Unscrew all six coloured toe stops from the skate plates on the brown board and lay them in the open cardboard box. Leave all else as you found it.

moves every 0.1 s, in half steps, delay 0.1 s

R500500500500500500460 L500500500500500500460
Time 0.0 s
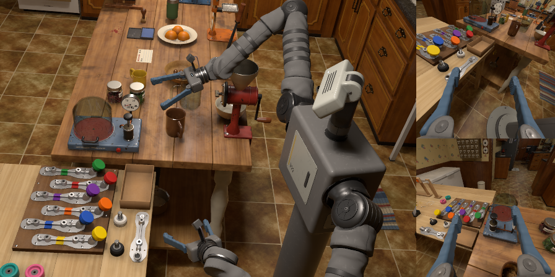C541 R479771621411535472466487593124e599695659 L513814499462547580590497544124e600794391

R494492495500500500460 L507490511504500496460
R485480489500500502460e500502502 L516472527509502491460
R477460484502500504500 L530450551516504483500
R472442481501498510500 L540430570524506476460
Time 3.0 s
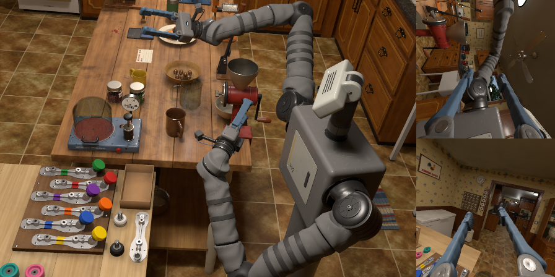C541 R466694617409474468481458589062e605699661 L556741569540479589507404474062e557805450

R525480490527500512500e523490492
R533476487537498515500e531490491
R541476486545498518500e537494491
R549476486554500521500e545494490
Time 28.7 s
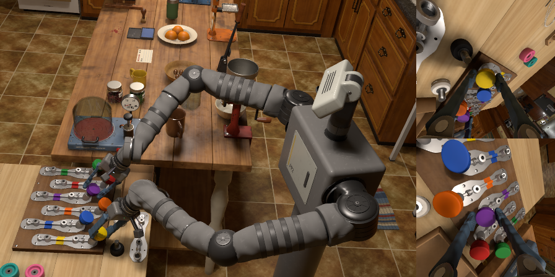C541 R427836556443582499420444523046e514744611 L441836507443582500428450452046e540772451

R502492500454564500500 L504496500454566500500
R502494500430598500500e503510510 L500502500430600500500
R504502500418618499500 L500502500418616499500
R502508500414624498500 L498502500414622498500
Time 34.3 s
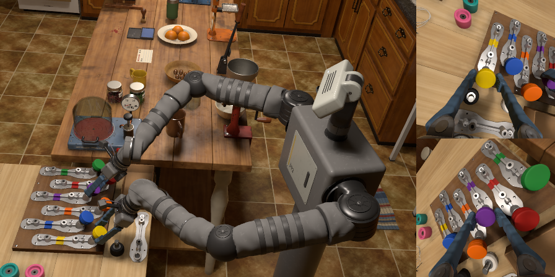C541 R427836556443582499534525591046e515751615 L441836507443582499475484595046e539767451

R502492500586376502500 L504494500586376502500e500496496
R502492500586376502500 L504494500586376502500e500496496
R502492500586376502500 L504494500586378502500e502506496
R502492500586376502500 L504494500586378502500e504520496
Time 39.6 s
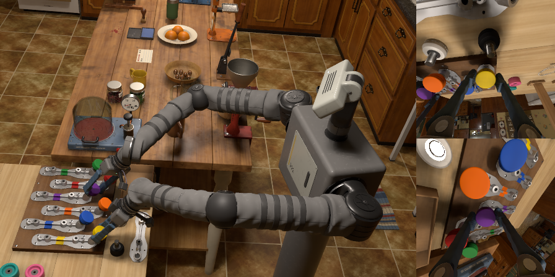C541 R427836556443582499435454439046e519769619 L441836507443582499486489402046e536744460

R498498500586378502500 L500500500586378502500
R498498500586376502500 L500500500586378502500
R498498500588376502500 L500500500586378500500
R498498500586376502500 L502500500586378500500
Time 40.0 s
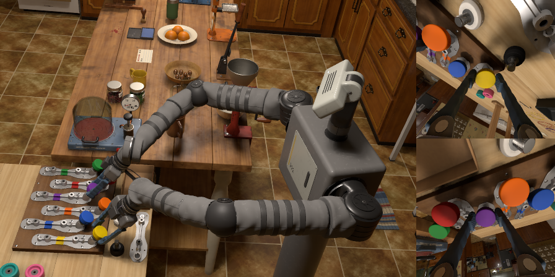C541 R427836556443582499497497400046e517764618 L441836507442582499552536423046e536748457

R498498500586376502500e494470495 L502500500586376502500
R500496500586376502500 L502498500586376502500
R500496500586376502500 L502498502586376502500
R500496500586376502500 L502498502588378502500
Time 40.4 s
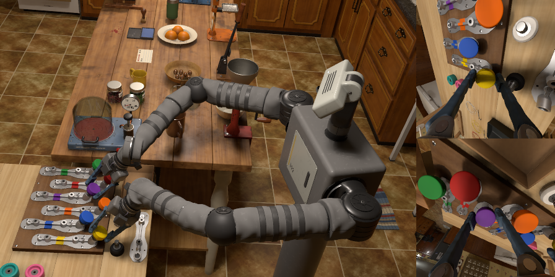C541 R427836556443582499561542433046e517760618 L441836507443582499582557500046e537753454

R500496500586376502500 L502496502588378502500
R500496500586376502500e495472493 L502496502586378502500
R500494500586376502500e495470493 L502496500586376502500
R500494500586376502500e495470493 L502496500586376502500
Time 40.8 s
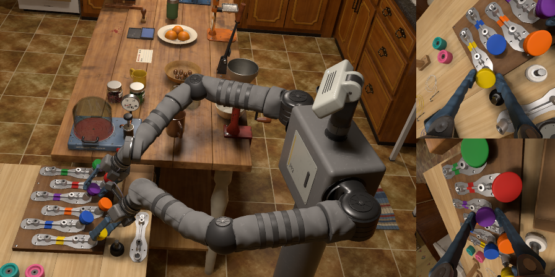C541 R428836556443582499581557515046e516756617 L441836507443582499552537577046e537760452

R500494500586376502500e497472494 L502494500586376502500e507532493
R502494500586376502500 L502494500586376502500e505518494
R502494500586376502500 L502494500586376502500e502506496
R502492500586376502500 L502494500586376502500e500502496
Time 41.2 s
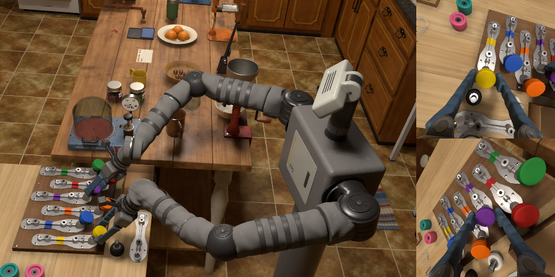C541 R428836556443582499542530586046e515751616 L442836507443582499484490598046e539766451

R502492500586376502500 L502494500586376502500e500498496
R502492500586376502500 L504492500586376502500e500494496
R502492500586376502500 L504492500584376501500e500496496
R502492500584376501500 L504494498584378501500e500502496
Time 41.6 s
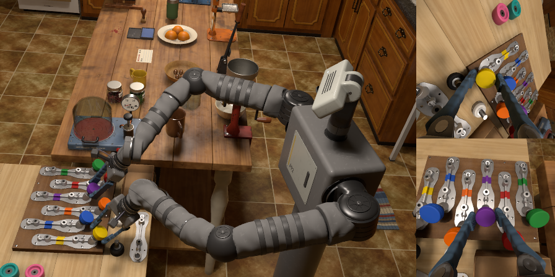C541 R428836556443582500472481594046e514748614 L442836507443582500428450548046e539767451

R502492500584376501500 L504494500586378502500e504518496
R502492500580384501500 L504494500582384501500
R502492500558416501500 L504494498558416501500
L504494498532454501500
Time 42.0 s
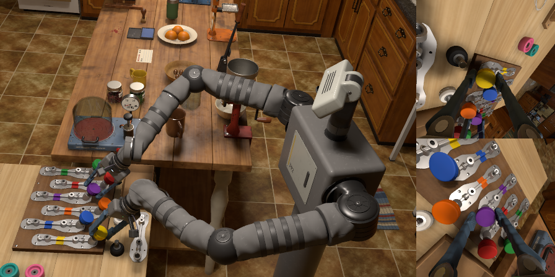C541 R428836556443582500424447537046e514744612 L441836507443582499423446466046e539769451

hold
hold
R502492500500498500500
hold
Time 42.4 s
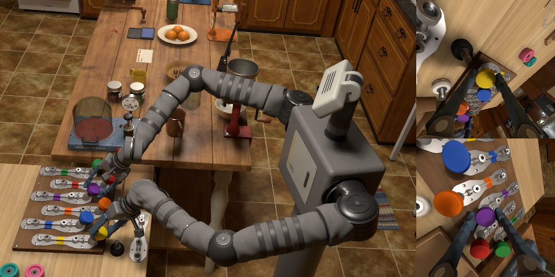C541 R428836556443582500420444523046e514743612 L441836507443582500429450451046e540772451

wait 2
R502492498498502500510 L504494498496504500510
R502492498492512501500 L504494498490512499509
R502492500468546499500 L504494500468546499500
R502494500442582499500 L504494500442584499500
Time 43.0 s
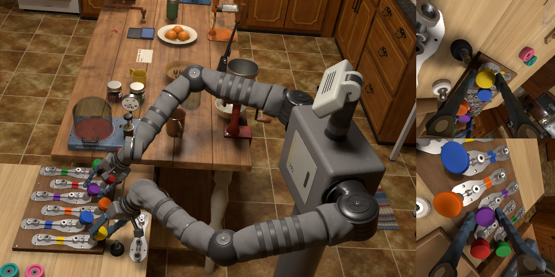C541 R427835556442582500422444528055e514743612 L441836507443582499427448456046e540771451

R504506500422610497500 L504496500422612499500
R502506502414620498500e503522510 L500500498414624498500
R500506500412624498500e503520508 L498502498412626498500
R500504500412626500500 L498502500412626498500
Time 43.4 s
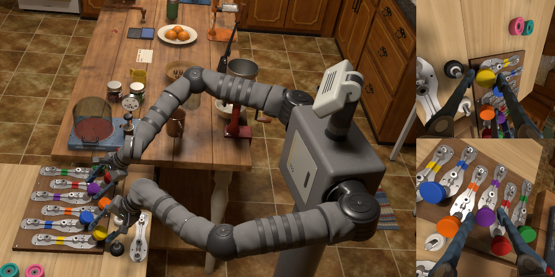C541 R428835556443582499458471586056e514746614 L442835507443582500422445530055e539765451

R500504500412626498500 L500502500412626498500
R500502500412626498500 L500502500412624498500
R498500502414626498500 L500500498412624498500
R500502500414626498500e503522506 L498500498414624498500
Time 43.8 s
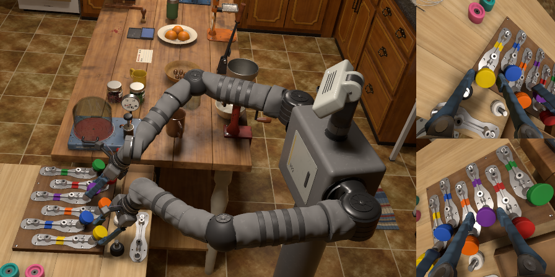C541 R428835556443582499529521593056e515750615 L442836507443582499470480593055e537758453

R498502500414626500500e503520506 L498500500414626498500
R500502500412626500500e503520506 L498500500414626498500
R500502500412626500500e503522506 L500502500412626498500
R500502500412626498500 L500500500412626498500
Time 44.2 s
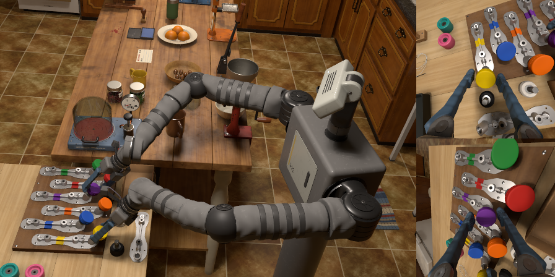C541 R427835556443582499578555531056e515754616 L441836507443582499541529587055e536751455

R500500500412624498500 L500500500412626498500
R500500500412624498500 L500500500412626498500
R500500500412626500500 L500500500412626498500
R500502500412626498500e504522502 L500500500412626498500e499486510
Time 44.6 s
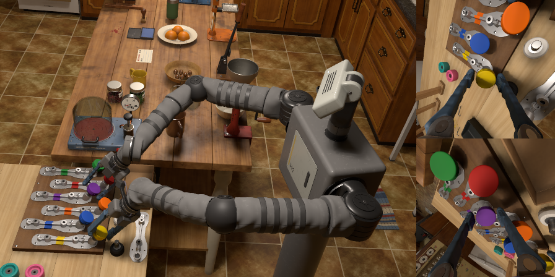C541 R427836556443582499569547445056e516758618 L441836507442582499581557514055e536746458

R500500500412626498500e504520502 L500498500414624498500e500498500
R498500502412626498500e504520502 L500500498414624498500e500498500
R500500500412626500500e506524503 L500500500412626498500e500502498
R500500502414626500500e506526503 L500500500412626500500
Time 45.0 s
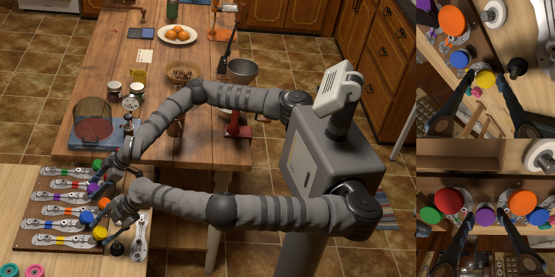C541 R427836556443582499508504400056e517762618 L441836507443582499560542432055e536744459

R500500500414624500500e506526503 L500500500412626498500e500502498
R500500500412624498500e506526501 L500500500412626498500
R500500500412626498500e506526501 L500500500412626498500
R500500500416620499500e506526501 L500500500418618499500
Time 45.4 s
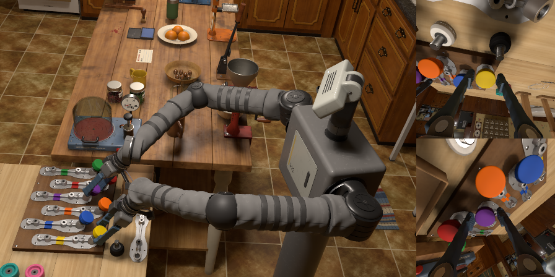C541 R427836556443582499441458431056e518766619 L441836507443582500494495400055e536744460

R500500500440586501500 L500500500442584499500
L500500500468546499500
hold
hold
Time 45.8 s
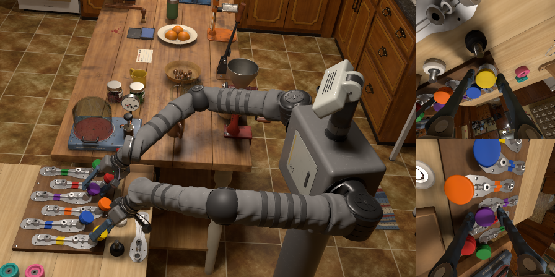C541 R427836556443582499420444480056e519770619 L442836507443582500451466420055e536742462

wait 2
R500500500502498500481 L500500500502498500482
R500500500504494500500 L500500500504494500500
R500500500510486499500 L500500500510486501500
R500500500520472500500 L500500500520472502500
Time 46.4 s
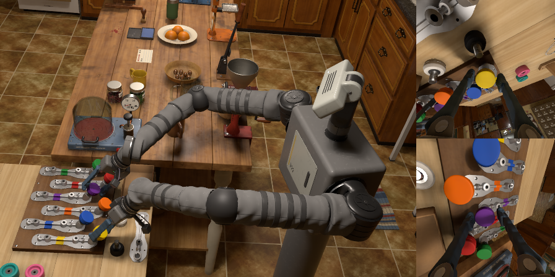C541 R427836556442582499420443480056e519770619 L441836507443582500451466420054e536741462

R500500500542442500500 L500500500540440500500e499518484
R500500500562410501500 L500500500562410501500e500534474
R498498500576388501500 L500500500578388501500
R498498500584380501500 L500500500584380501500
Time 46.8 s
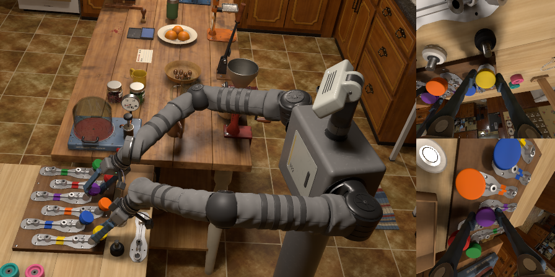C541 R428836556443582500431451447046e518768619 L442836507443582500477484404046e536744460

R498498500586378502500e492470497 L500500500586378502500
R498498500586376502500e494470497 L500500500586376502500
R498498500586376502500e494470497 L500500500586376502500
R500498500586376502500e494474497 L500500500586376500500
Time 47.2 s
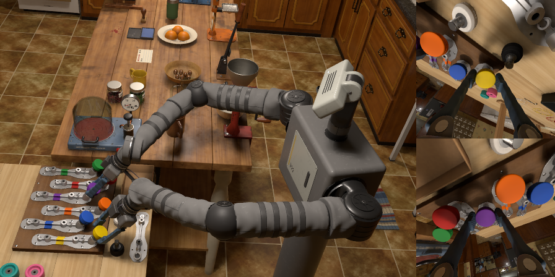C541 R428836556443582499488491401046e517764618 L442836507442582500545531416046e536750455

R500498500586376502500e496474498 L500500500586378500500e503528488
R500498500586376502500e496474498 L500498500586378500500e503530490
R500496500584376501500e496474498 L500498500586376500500
R500496500584376501500e496474498 L502498500586376500500
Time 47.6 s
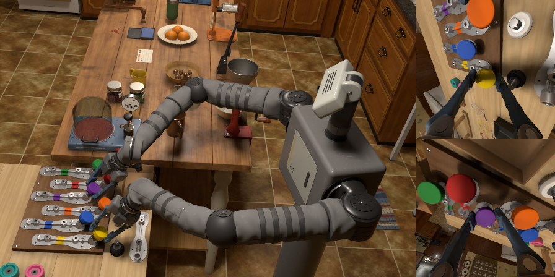C541 R428836556443582500555538426046e516759618 L442836507442582499581557489046e537755453

R500496500584378501500 L502498500586376500500
R500496500586376502500 L502498500586378500500
R500494500586376502500 L502496500586378502500
R500494500586376502500 L502496500586378502500e507532493
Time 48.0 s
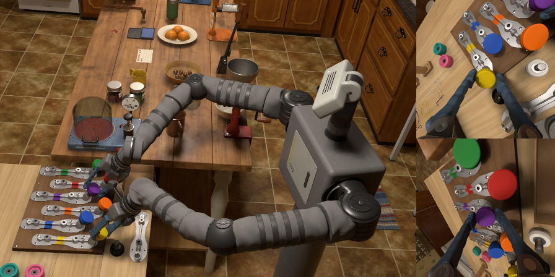C541 R428836556443582499582557504046e516755617 L442836507443582499558542570046e538762452

R500494500586378502500 L502496500588376502500e505518494
R500494500586378502500 L502496500588376502500e502506496
R500492500586376502500 L502494500586376502500e500498496
R502492500586376502500 L502494500586378502500e500500496
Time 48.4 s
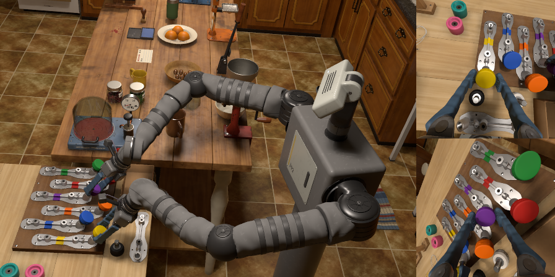C541 R428836556443582499550535579046e515752616 L442836507443582499493496600046e539766451

R502492500586376502500 L504494500586378502500e501498494
R502492500586376502500 L504494500586378502500e500498496
R502492500586376504500 L504494500586376502500e500498496
R502492500586376504500 L504494500586376502500e502508496
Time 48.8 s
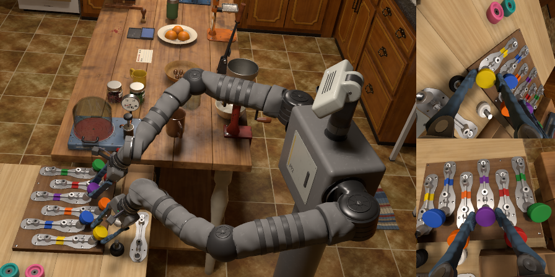C541 R428836556443582499481488597046e515748614 L442835507443582499433454557046e539767451

R502492500586376504500 L504494500586376502500e506522497
R502492498582384501500 L504494500582384501500
R502492498558416501500 L504494500558418501500
L504494500532456501500
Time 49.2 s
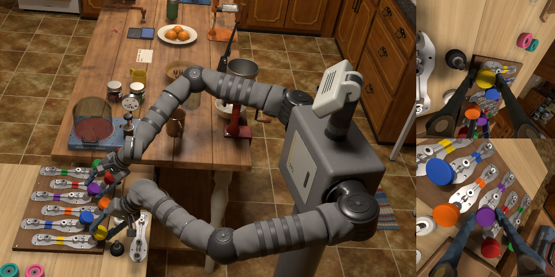C541 R428836556443582499427449545046e514744613 L442835507443582499421445474046e540770451

R502492498512484501500
hold
hold
hold
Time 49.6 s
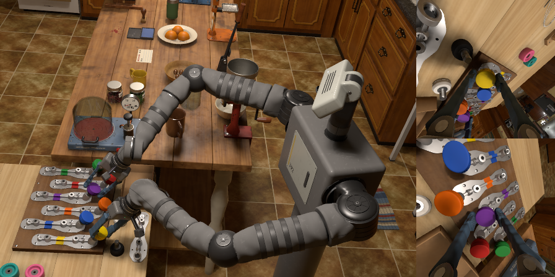C541 R428836556443582499420445523046e514743612 L442835507443582500428450452046e540772451

R502492498498502502510 L504494500498504500510
R502492498492512501500 L504494500492512501509
R502492498468546501500e502500504 L504494500468546501500
R502494498442582501500e501506506 L504496500442584499500
R504504504424610497500 L502496500422612499500
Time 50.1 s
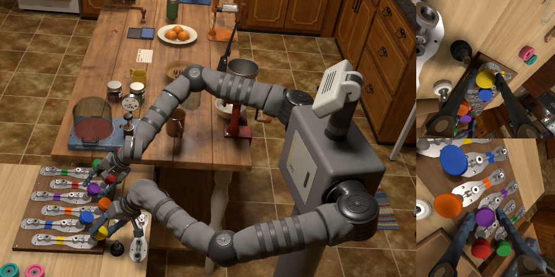C541 R428834555442582499423446533056e514743612 L442835507443582500425447460047e540771451

R500508504416622497500 L500502500414622498500
R500504502412624498500 L498502500412626500500
R500504502412626500500 L500502500412626498500
R500504502412626500500 L500502500412626498500
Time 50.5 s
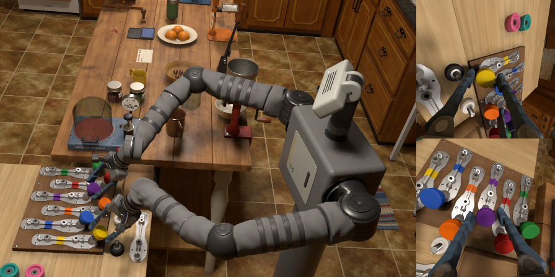C541 R428835556443582499466477591056e514747614 L442835507443582499425448540055e538763451

R500504500412626498500e501522506 L500500500412624498500
R498502500412626498500e501518506 L500500498412624498500
R498502500414626498500 L498502500412626498500
R500502500414626498500 L498502500414626498500
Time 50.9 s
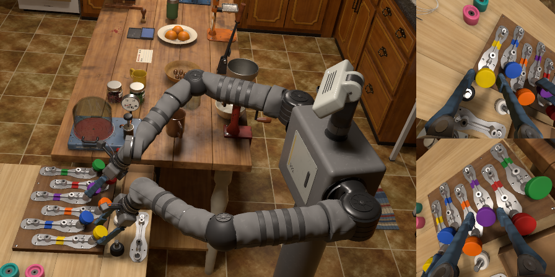C541 R428835556443582499537527589056e515751616 L442835507443582499479486597055e537756453

R500502500412626500500 L498500500414626498500
R500500502412626500500 L500500498412624498500
R500502500412624500500e503522506 L500500500412624498500
R498500500412624498500 L500500500412626498500
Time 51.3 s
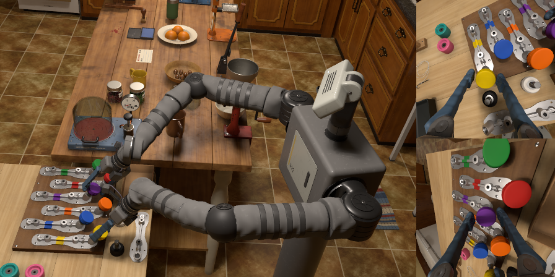C541 R428835556443582499580556520056e516755617 L442835507442582499548535580055e536750455

R500500500412626498500 L500500500412626498500
R500500500412626498500 L498498498412626498500
R500500500412626498500 L500500500412626498500e499484512
R500500500412626500500 L500500500414624498500e500496502
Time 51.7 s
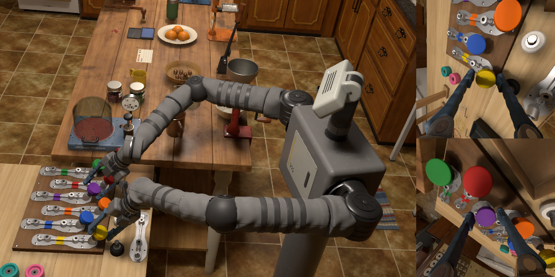C541 R428835556443582499563543436056e517759618 L442835507442582499582558503055e536745459

R500500500414626500500 L500502500414624498500e500498500
R500500500414626500500 L500500500412624498500e500502498
R500500500412624498500 L500500500412626498500e500498502
R500500500412624498500 L500500500412626498500e500502498
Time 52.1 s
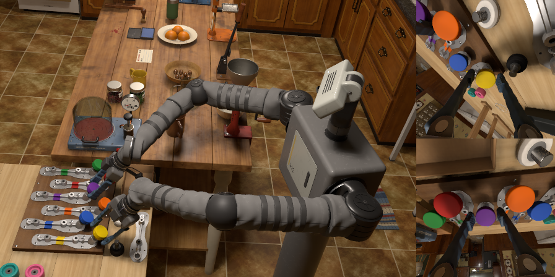C541 R428835556442582500498498400056e517763618 L442835507442582499554537424055e536744459

R500500500412626500500 L500500500412626498500e500494504
R500500500412626500500 L500500500412626500500
R500500500416618501500e506520501 L500500500416620501500
R500500500440584501500 L500500500440584499500
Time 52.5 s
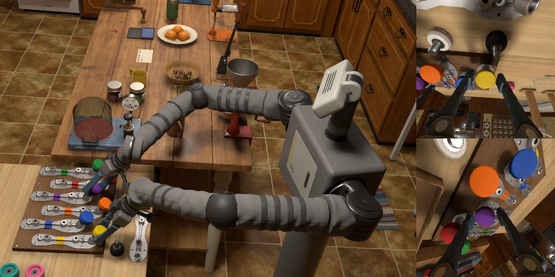C541 R428835556443582500435454439056e518768619 L442835507443582500485489402055e536743460

R500500500468546499500 L500500500468546499500
L500500500
hold
hold
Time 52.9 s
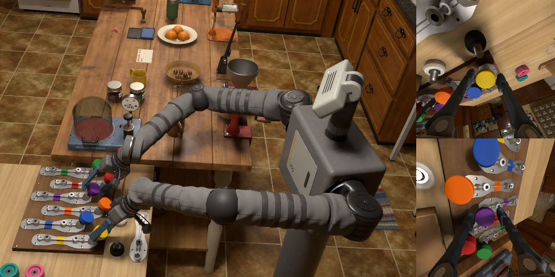C541 R428835556443582499420444481056e519769619 L442835507443582500451465420055e536741462

hold
R500500500502498500481 L500500500502496500482
R500500500504494500500 L500500500504494500500
R500500500510486501500 L500500500510486501500
R500500500520472500500 L500500500520472500500
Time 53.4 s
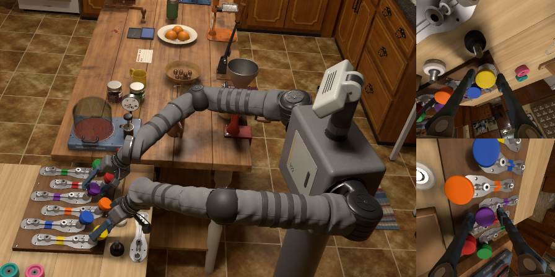C541 R428835556443582499420444480056e519769619 L442835507442582500452466419055e536741462

R500500500542440502500 L500500500540440500500
R498498500562410501500 L500500500562410499500
R498498500578388501500 L500500500578390501500
R498498500584380501500e494470499 L500500500584380501500
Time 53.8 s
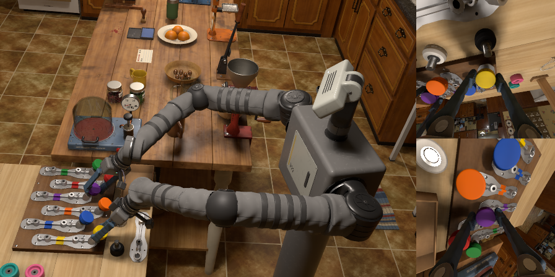C541 R428836556443582500431451447046e519768619 L442835507443582499478484404046e536743460

R498498500586378502500e494468499 L500500500586378502500
R498498500586376502500e494470497 L500500500586378502500
R498498500586376502500e494472497 L500500500586378500500
R498498500586376502500 L500500500586376500500
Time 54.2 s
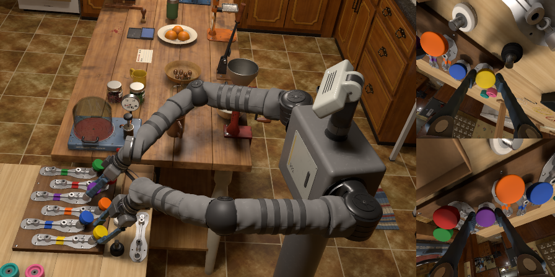C541 R428836556443582500488491401046e517763619 L442835507442582499545531416046e536747457

R498498500586376502500 L502500500586376500500
R498498500586376502500 L502498500586376502500
R498496500586376502500 L502498500586378502500
R500496500586376502500e495472493 L502498502588378502500
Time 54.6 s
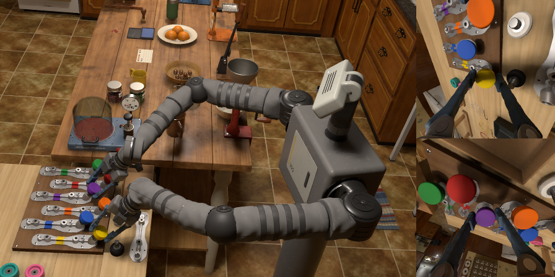C541 R428835556443582499555538425046e517760618 L442835507442582499581557489046e537753454

R500496500586376502500e495470493 L502498502588378502500
R500496500586376502500e495470492 L502496502586376502500
R500496500586378502500 L502496500586376502500
R500494500586378502500 L502496500586378502500
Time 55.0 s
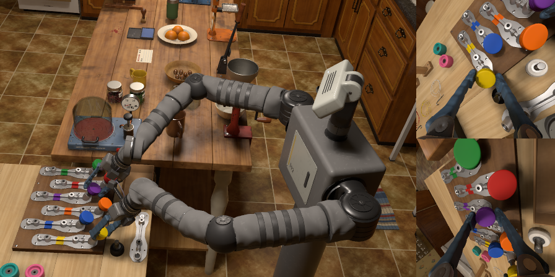C541 R428835556443582499582557504046e516755617 L442835507443582499558542570046e537760452

R500494500586376502500 L502496500586378502500e507534493
R500494500588376502500 L502494500586376502500e505520494
R502494500588376502500 L502494500586376502500e502506496
R502494500586378502500 L502494500586376502500e500504496
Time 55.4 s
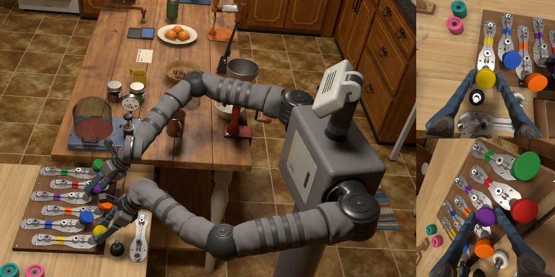C541 R428835556443582499549535580046e515751616 L442835507443582499493496600046e539766451

R502492500586378502500 L502494500586376502500e500500496
R502492500586376502500 L504494500586376502500e500496496
R502492500586376502500 L504494500586376502500e500496496
R502492500586376502500 L504494498586378502500e500502496
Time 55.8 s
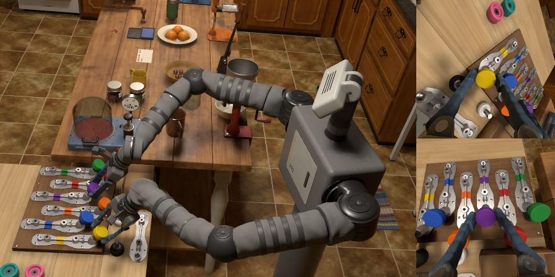C541 R428835556443582499481488597046e515748614 L442835507443582500432453557046e539767450

R502492500586376502500 L504494498586378502500
R502492500582382503500 L504494498580384501500
R502492500558416501500 L504494498558416501500
hold
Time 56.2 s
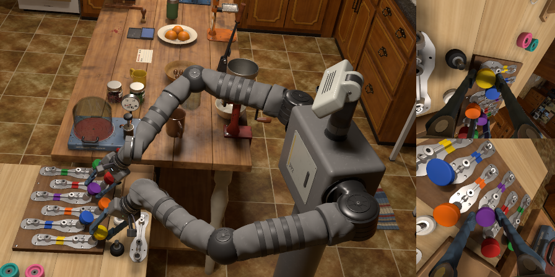C541 R428835556443582500427449545046e514744613 L442835507443582500421444475046e539769450

R502492500510484501500 L504494500512484499500
hold
hold
hold
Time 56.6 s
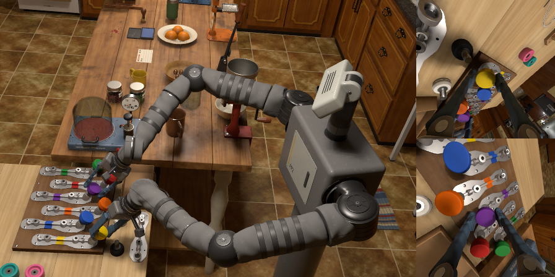C541 R428835556443582499420445523046e514743612 L442835507443582500428450452046e540772450

R502492500498502502510 L504494498498504500510
R502492500492512501500 L504494498490512499509
R502492500468546501500e502500502 L504494500466546499500
R502494500442582501500e501506506 L504498500442584499500
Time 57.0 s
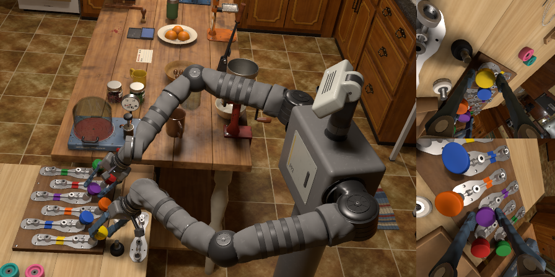C541 R428835556443582499421445528049e514744612 L442834507443582499427448456056e540771450

R504504500424610497500 L500502502424612499500
R502508502416620499500 L498502500416622499500
R500504500412624498500 L498502498412624498500
R500504500412626498500 L500502500412626498500
